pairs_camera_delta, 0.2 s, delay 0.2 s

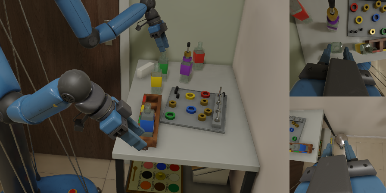R -15 109 816, 65 59 48, 12 54 -83, 42. L 95 -241 1533, 37 86 35, -40 49 -78, 42. Base. Camera 807, 2 -84 -54

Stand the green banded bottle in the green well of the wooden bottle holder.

R: position x=+0 y=+0 z=+0 | L: position x=+0 y=+26 z=+17 rotation rx=+0.0 ry=+0.0 rz=-0.1
